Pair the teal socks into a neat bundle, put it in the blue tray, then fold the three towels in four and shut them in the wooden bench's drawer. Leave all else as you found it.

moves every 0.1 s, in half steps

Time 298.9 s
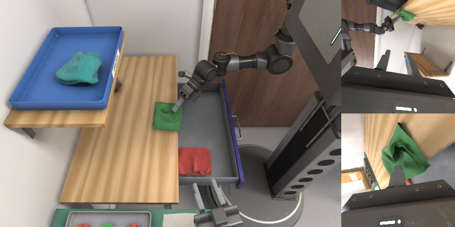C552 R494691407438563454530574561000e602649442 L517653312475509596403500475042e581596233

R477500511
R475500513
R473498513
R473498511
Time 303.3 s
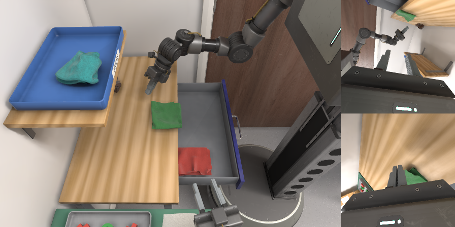C552 R465679422453584473553551568000e563641451 L517653312475509596403500475042e582596233

R480508480510506485500
R486510481509504487500
R494514481507504489500
R498518482505504493500
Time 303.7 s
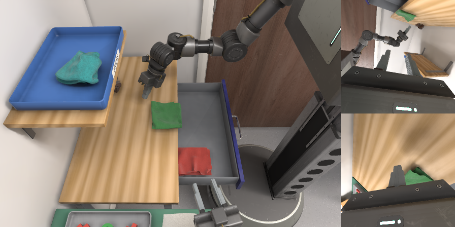C552 R463682418461590479560542568000e556638448 L517653312475509596403500475042e582596233

R500524482504502496500
R500530484504502496500
R500532484
R500530486502500498500
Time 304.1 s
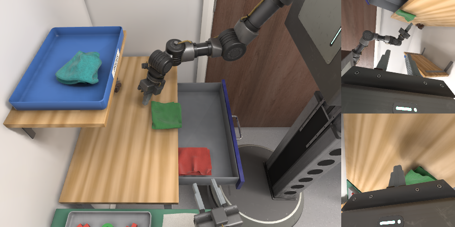C552 R463687414463591482561539569000e554637449 L517653312475509596403500475042e582596233

R501522490502500498500
R501514492502502498500
R502508496502502498500
R504502498
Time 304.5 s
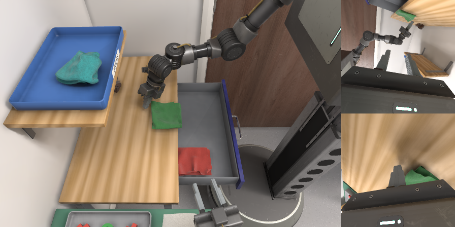C552 R463691413464592483563537569000e553636449 L517653312475509596403500475042e582596233

R506500501
R510500501
R512500501
R514500500
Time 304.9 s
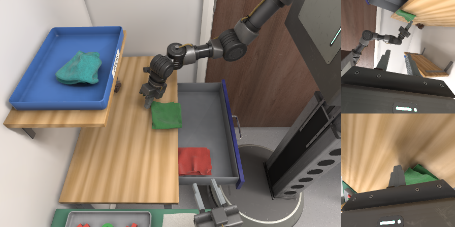C552 R465691413464592484563537569000e554637449 L517653312475509596403500475042e582596233

R516500500
R516500500
R514500500
R514500500
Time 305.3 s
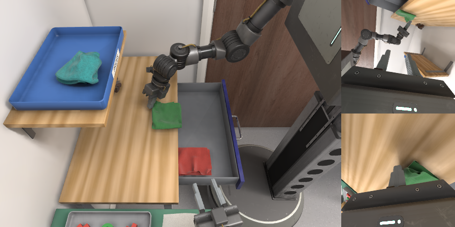C552 R468691413464592484563537569000e557638449 L517653312475509596403500475042e582596233

R514500500
R510500501
R508500501
hold
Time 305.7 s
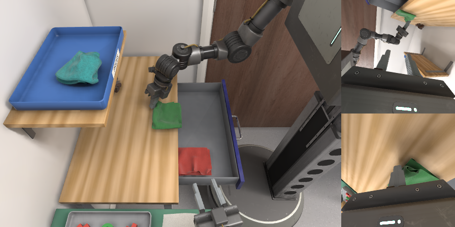C552 R470691413464592484563537569000e559640449 L517653312475509596403500475042e582596233

R502500500
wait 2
R498498500
R492498501
R486496502
R482496504
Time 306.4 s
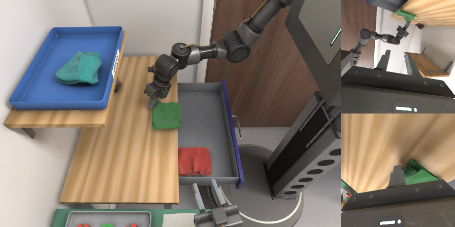C552 R469691413464592484563537569000e558639449 L517653312475509596403500475042e582596233

R480494504
R482492504e487492491
R486492504
R490490503500500500510
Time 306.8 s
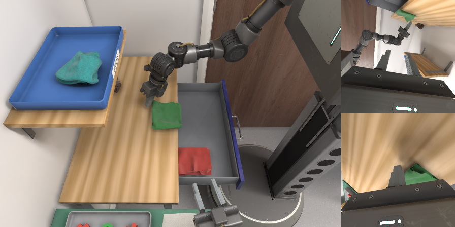C552 R466690413464592483563537569000e555637448 L516653312475509596403500475042e581596233

R496482502500500500507
R502476504500500500509
R506468503
R509462505500500500507
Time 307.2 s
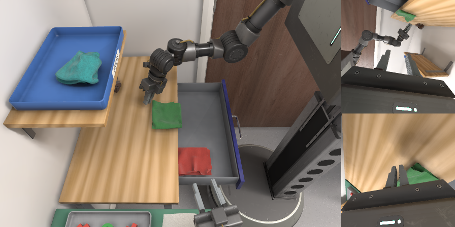C552 R465686414464592484563537569008e556637447 L517653312475509596403500475042e581596233

R510460503
R512464503500500500504
R514472502
R516480502500500500503
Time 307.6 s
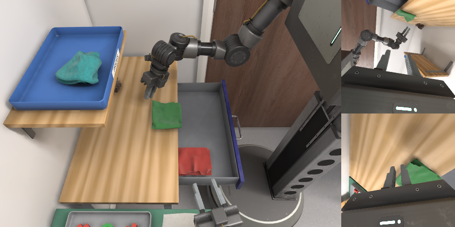C552 R468677415464592483562537569015e557638441 L517653312475509596403500475042e581596233

R518490502496504504500
R520498500493510509504
R526502499491512511500
R528502497489514513503
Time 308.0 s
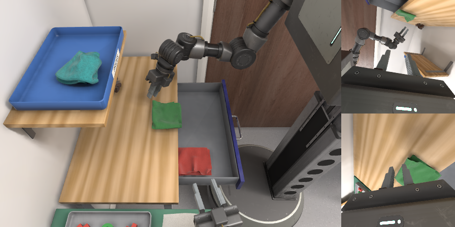C552 R472676415458589482564543564022e565642442 L517653312475509596403500475042e581596233

R532502497488516515500
R536504494488518515503
R540504494486518518500
R542504493486518520503
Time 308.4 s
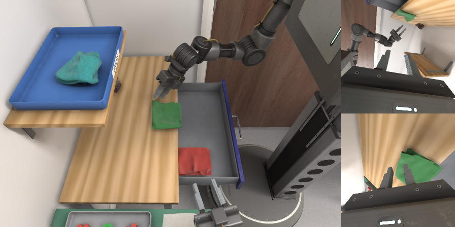C552 R479676414448583481566554552028e578646453 L517653312475509596403500475042e581596233

R543504491486520520500e560504572
R543506491484520520503
R543508491484520520500
R542506493486520520504
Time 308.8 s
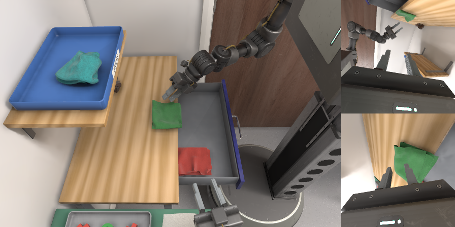C552 R489677412432571480563570535034e590647466 L517653312475509596403500475042e581596233

R544508493486522520500
R540508494486520520503
R537508492486520518500
R533508492488520517503
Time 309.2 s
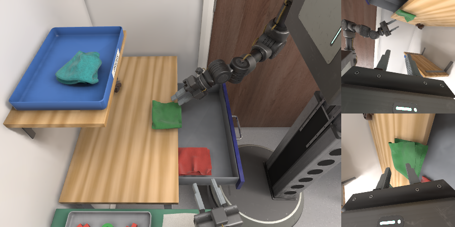C552 R498679410421559484556581518041e602648464 L517653312475509596403500475042e581596233

R529508493490518515500
R527510493489514513500
R521514494493508513500
R521520492497504510500
